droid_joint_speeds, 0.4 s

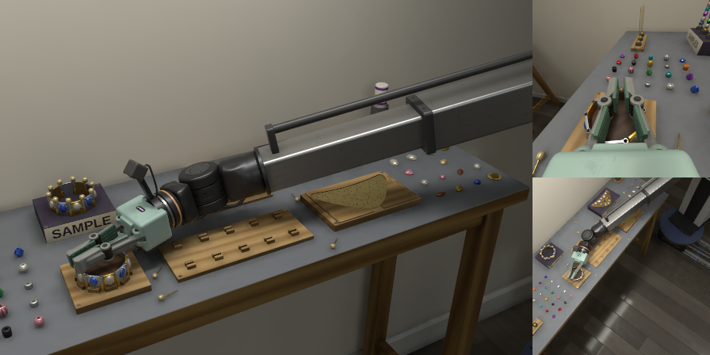R joints 6 77 249 251 98 -33 77, 1182 10 911, 89 45 -12, 45 -89 -1, 7. Torso joints 662. Base. Camera 1120 754 1447, -24 -83 -50, -96 28 0

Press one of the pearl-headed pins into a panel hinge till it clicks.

[0.00, 0.01, -0.003, -0.003, -0.03, 0.00, 0.03, 0.77, 0.000, 0.000, 0.000, 0.000]
